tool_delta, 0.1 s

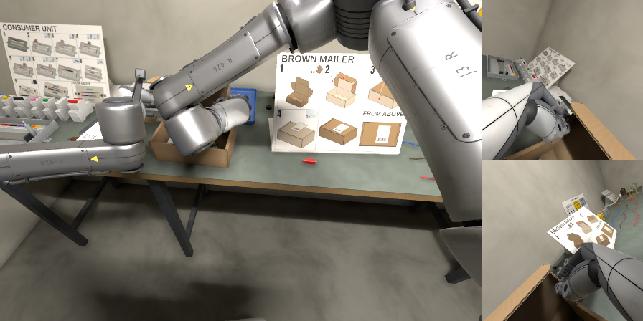R -36 326 532, -22 42 88, 96 -4 26, 2, tips 17 42 134, 26 61 137, 6 58 136, -11 59 130. L -243 323 555, 38 47 80, 90 2 -44, 2, tips 17 -41 134, 26 -61 137, 6 -57 134, -11 -56 131. Base. Camera 507, 0 73 69, 100 0 0

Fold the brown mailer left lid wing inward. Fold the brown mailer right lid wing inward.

R479490496500513494498t499509497i497486495m500497499r500500500 L479509496501517506498t501489496i498510496m500501500r500500500 B500500500
